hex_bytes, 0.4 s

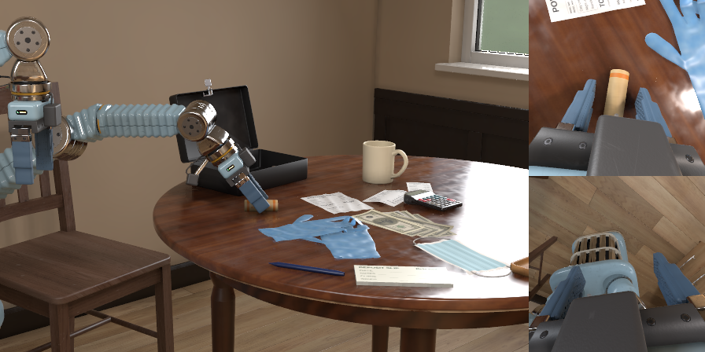R -390 336 1409, 0 100 0, -7 0 -100, 94. L -3 485 1763, 61 79 3, 5 0 -100, 55. Camera 508, 0 24 97, 100 -1 0

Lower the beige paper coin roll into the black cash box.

8008008008008008000008078058077F68177F7DB4
